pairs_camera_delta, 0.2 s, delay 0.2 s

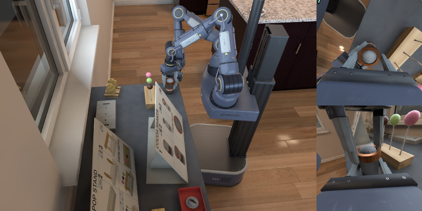R 71 -123 1586, -30 77 -57, -95 -21 22, 53. L 72 -155 1557, 0 73 69, -87 33 -35, 70. Base. Camera 1058, 0 -72 -69

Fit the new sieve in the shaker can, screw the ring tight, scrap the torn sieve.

R: position x=+0 y=+1 z=+1 rotation rx=+0.3 ry=+0.1 rz=-0.1 grip=-10 | L: position x=+0 y=+1 z=+1 rotation rx=+0.0 ry=-4.9 rz=-4.8 grip=-40 | base forward=+0 left=+0 turn_left=+0.0
